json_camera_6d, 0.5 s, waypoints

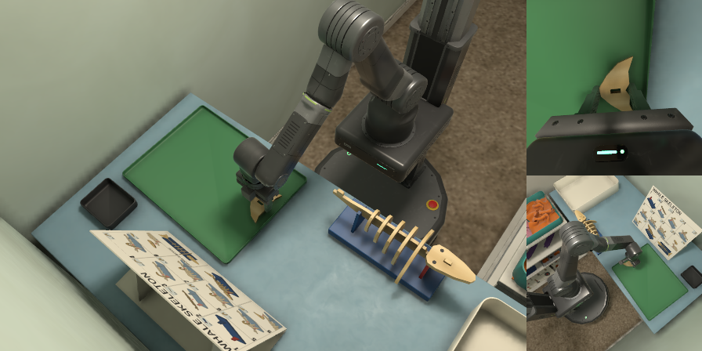R -9 72 1331, 7 52 85, 74 55 -39, 52. Base. Camera 1185, -7 -52 -85
{"arm": {"position": [-0.009, 0.072, 1.331], "rotation": [0.673, -0.654, 0.345, 0.736, 0.550, -0.394], "gripper": 0.052}, "base": [0.000, 0.000, 0.000]}

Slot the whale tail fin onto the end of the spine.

{"arm": {"position": [-0.011, 0.063, 1.317], "rotation": [0.673, -0.654, 0.345, 0.737, 0.550, -0.394], "gripper": 0.039}, "base": [0.000, 0.000, 0.000]}
